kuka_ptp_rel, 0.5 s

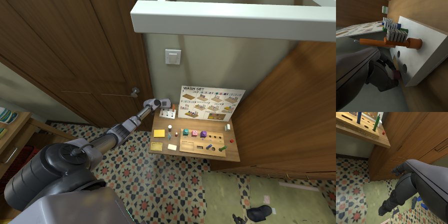R joints -41 21 129 5 -50 17, 270 -330 84, 0 0 -100, 100 0 0, 96, tips 15 -12 123, 26 105 124, 5 106 125, -16 106 122, -40 102 103. L joints 17 24 62 69 -32 -107, 606 445 26, 61 33 -72, -58 81 -12, 12, tips 14 -26 124, 22 -63 125, 5 -44 67, -11 -40 59, -27 -38 54. Torso joints 539. Base. Head 45 60. Camera 207 47 856, 35 36 -87, 71 -70 0

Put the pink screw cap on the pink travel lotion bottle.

R: PTP_REL {A1 0.04, A2 0.19, A3 -0.01, A4 0.03, A5 0.00, A6 0.15}
L: PTP_REL {A1 -11.20, A2 7.25, A3 27.12, A4 -16.29, A5 -5.72, A6 30.48}
L: GRIP(0.0)
L: SET_middle({middle_x 0.0, middle_y -1.0, middle_z -2.5})
L: SET_ring({ring_x 0.0, ring_y -0.5, ring_z -1.0})
L: SET_little({little_x -0.1, little_y -0.9, little_z -1.0})
